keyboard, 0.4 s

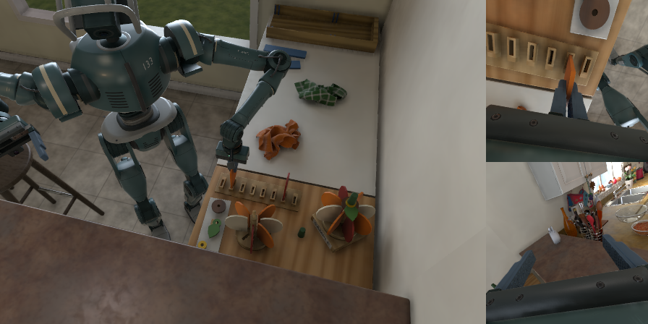R -487 601 409, 58 9 -81, -81 15 -56, 110. L -41 1054 722, -1 100 -2, -97 0 26, 5. Base. Camera 1967, 0 81 58, 100 0 0

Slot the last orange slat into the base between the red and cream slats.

L> r31 x5
